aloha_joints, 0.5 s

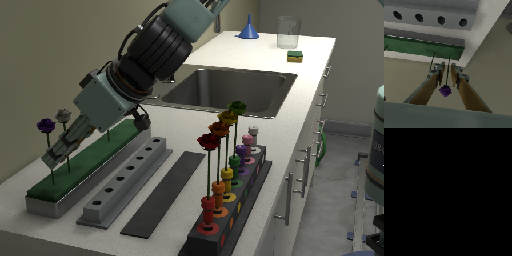R joints -16 52 77 -62 43 103, 1103 88 125, 52 -48 -71, 68 74 -1, 22. Torso joints 148. Base. Camera 1194 1057 562, -35 -86 -38, -93 37 0
[-0.271, 0.910, 1.350, -1.088, 0.743, 1.800, 0.12, 0.148, 0.000, 0.000, 0.000]

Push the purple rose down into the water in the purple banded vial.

[-0.264, 0.924, 1.342, -1.104, 0.730, 1.809, 0.12, 0.148, 0.000, 0.000, 0.001]
